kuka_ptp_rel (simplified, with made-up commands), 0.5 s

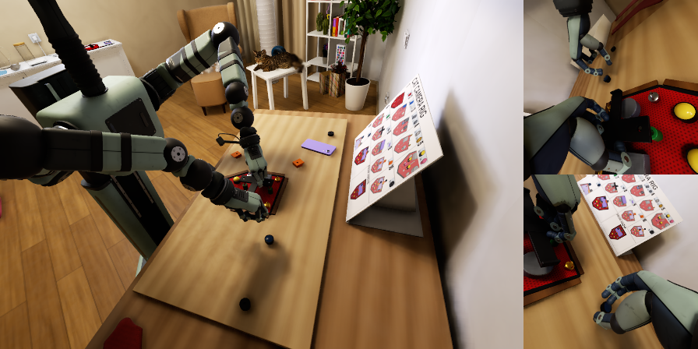R joints 127 27 43 112 34 11 -30, 530 -110 78, 0 0 -100, 94 34 0, 21, tips 12 22 105, 20 56 105, 5 57 106, -8 34 55. L joints 120 28 49 113 24 5 -58, 485 42 59, 0 -1 -100, -64 77 -1, 23, tips 13 -15 91, 13 -64 91, 5 -37 57, -9 -35 50. Torso joints 654. Base. Camera 743 -467 590, -32 68 -66, 94 32 -11

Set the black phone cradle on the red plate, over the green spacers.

R: GRIP(21.0)
L: PTP_REL {A1 -1.81, A2 0.22, A3 -0.68, A4 -0.26, A5 -1.65, A6 1.17, A7 -1.17}
L: GRIP(20.3)
L: SET_middle({middle_x 0.0, middle_y 0.0, middle_z 0.9})
